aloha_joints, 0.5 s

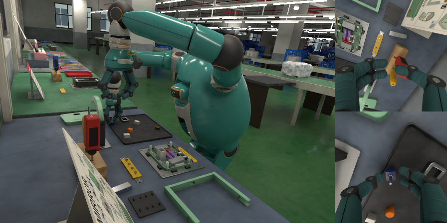R joints 96 56 -83 107 86 -77 -149, 461 -132 32, 0 -1 -100, -75 -66 0, 32, tips 0 -25 146, 12 24 147, -12 24 147. L joints 116 83 -77 87 -73 101 62, 511 351 289, 2 0 -100, 86 50 1, 13, tips 0 15 129, 12 -14 131, -12 -14 131. Torso joints 437. Base. Camera 614 1018 483, -35 -88 -31, -94 34 9
[2.031, 1.448, -1.351, 1.525, -1.276, 1.768, 1.084, 0.10, 0.000, 0.015, 0.129, 0.012, -0.014, 0.131, -0.012, -0.014, 0.131, 1.679, 0.976, -1.445, 1.869, 1.495, -1.346, -2.595, 0.26, 0.000, -0.025, 0.146, 0.012, 0.024, 0.147, -0.012, 0.024, 0.147, 0.437, 0.000, 0.000, 0.000]

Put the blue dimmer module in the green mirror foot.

[2.031, 1.448, -1.351, 1.525, -1.276, 1.768, 1.084, 0.10, 0.000, 0.015, 0.129, 0.012, -0.015, 0.131, -0.012, -0.014, 0.131, 1.676, 0.974, -1.447, 1.870, 1.490, -1.343, -2.592, 0.17, 0.000, -0.020, 0.146, 0.012, 0.018, 0.147, -0.012, 0.020, 0.147, 0.437, 0.000, 0.000, 0.000]
